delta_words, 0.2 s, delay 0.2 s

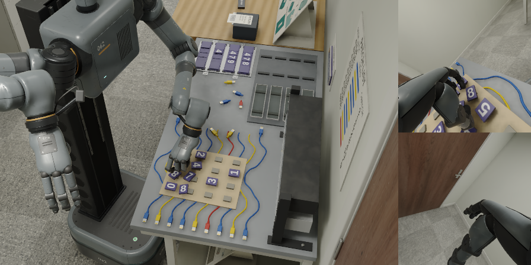R -299 814 613, -1 100 0, 31 0 -95, 96, tips 17 -13 122, 29 106 123, 6 107 125, -18 107 121. L -79 1250 1009, 1 100 1, 50 -1 87, 23, tips 17 -19 108, 26 -74 109, 6 -43 74, -13 -40 66. Base. Camera 1296, -1 73 68, 100 1 0

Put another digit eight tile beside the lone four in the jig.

R away 1 L left 15 down 17 near 15 cw 3 close 1t500500500i500501500m500500500r500500500 B500500500
